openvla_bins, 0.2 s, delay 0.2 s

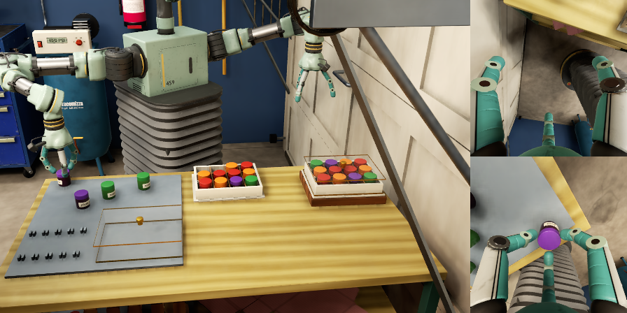R -558 42 1486, 0 89 45, -49 -40 78, 43, tips 0 -29 147, 26 15 147, -26 15 147. L 271 -232 1659, -1 89 45, -62 35 -70, 142, tips 0 82 147, 71 -41 147, -71 -41 147. Base. Camera 769, 0 -89 -45

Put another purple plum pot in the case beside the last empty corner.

128 128 128 128 128 128 37 128 132 127 123 126 126 134 125 126 128 128 128 128 128 128 255 128 128 128 128 128 128 128 128 128 128 128 128
